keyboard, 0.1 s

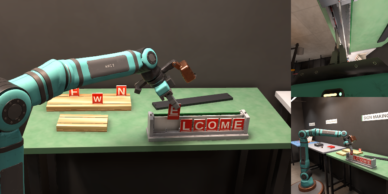R 137 676 1353, 59 81 7, -11 -1 99, 3. Base. Camera 826, 1 43 90, 100 -3 0

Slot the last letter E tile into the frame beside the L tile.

> d1 f8 j1 x3
